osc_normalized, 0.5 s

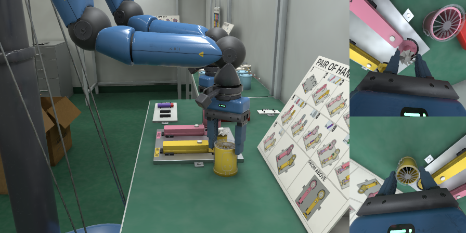R 527 -232 872, 0 0 -100, -86 51 0, 60. L 511 0 877, 0 0 -100, 77 64 0, 41. Base. Camera 462 -999 1201, -7 95 -31, 100 7 -2

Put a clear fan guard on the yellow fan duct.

[-0.005, 0.090, 0.395, 0.000, 0.000, 0.000, -0.05, -0.001, 0.002, 0.005, 0.000, 0.000, 0.000, -0.30, 0.000, 0.000, 0.000]
